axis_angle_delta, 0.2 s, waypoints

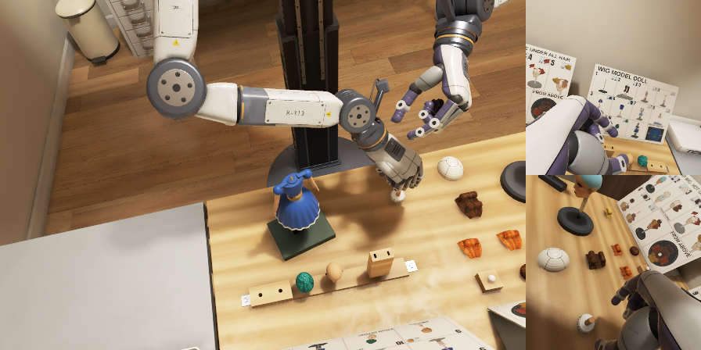R 411 79 92, -4 3 -100, 68 74 -1, 33, tips 15 14 125, 15 80 125, 7 44 74, -10 40 66, -22 39 59. L 453 51 329, 21 -79 -57, -97 -26 0, 14, tips 15 -26 124, 15 -68 126, 7 -44 74, -10 -40 66, -21 -39 59. Base. Camera 854 -178 861, -57 -3 -82, 16 97 -15

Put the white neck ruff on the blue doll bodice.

right position: -0.2 1.1 -3.2; rotation: -0.47 -0.74 0.49 3.5; gripper: 3.3; thumb: 0.0 0.0 0.0; middle: 0.0 0.0 0.0; ring: 0.0 0.0 0.0; little: 0.1 0.0 -0.1
left position: 0.0 0.0 0.0; gripper: 1.4; thumb: 0.0 0.0 0.0; index: 0.0 0.0 0.0; middle: 0.0 0.0 0.0; ring: 0.0 0.0 0.0; little: 0.0 0.0 -0.1
